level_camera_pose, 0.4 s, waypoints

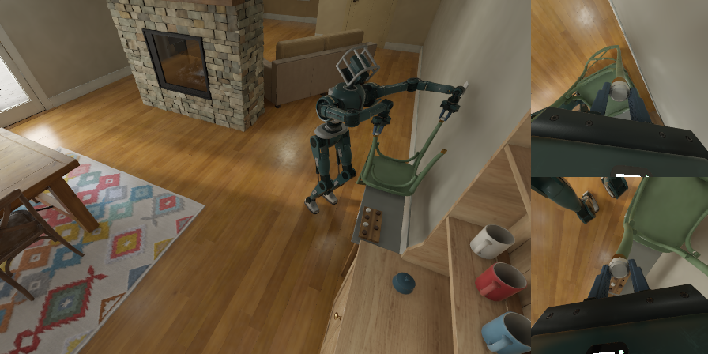R 773 954 1459, 0 100 -1, 98 0 18, 33. L 1339 953 1654, 0 100 0, 39 0 -92, 33. Base. Camera 2033, 0 69 73, 100 0 0
R693739615500600499598500518033 L835738664500600500539500408033 B500500500

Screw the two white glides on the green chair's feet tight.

R694739615501600500570499429022 L835738664500600500446500416022
